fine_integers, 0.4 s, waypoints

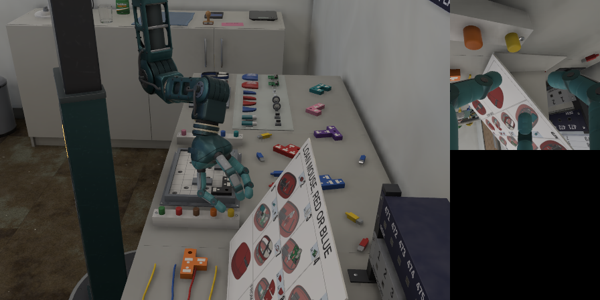R 154 -425 91, 26 -70 -67, 78 -26 57, 61, tips 0 -39 152, 33 19 153, -33 19 152. Base. Camera -187 -1251 687, 31 82 -47, 94 -35 0
15352,-42463,9090,19961,11587,-1795,6082,0,-3895,15233,3346,1932,15275,-3338,1927,15240,0,0,0

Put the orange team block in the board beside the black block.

10812,-46103,10117,21095,2292,-1408,6096,0,-3912,15235,3345,1954,15269,-3335,1948,15234,-5,0,-6
